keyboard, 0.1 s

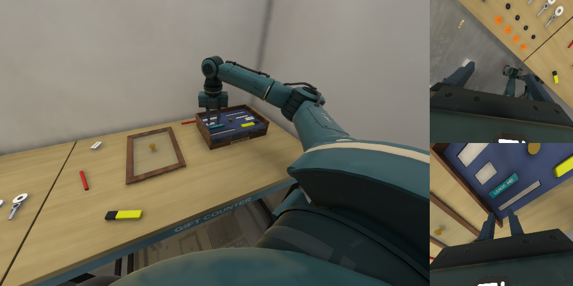R -6 317 533, 0 100 1, 100 0 -1, 28. L -594 148 -51, 0 100 0, 63 0 77, 110. Base. Head -38 39. Camera 435, 0 64 77, 100 0 0

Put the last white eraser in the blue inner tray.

B 1 0 0.2
